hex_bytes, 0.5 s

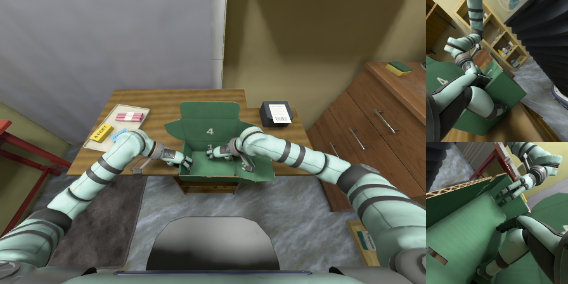R 28 544 262, 0 99 16, -99 -2 10, 81, tips 13 -7 102, 18 84 106, 3 90 105. L -117 527 219, 20 98 -1, -98 20 3, 18, tips 14 -28 103, 25 -58 105, 4 -59 105. Base. Head 0 48. Camera 1317, 0 84 54, 100 0 0

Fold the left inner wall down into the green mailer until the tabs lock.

8048027FD8008008002DB8008008008008008008008008008058038037EC8017FAF708137C57D38077D181A8027EB815800800800800800
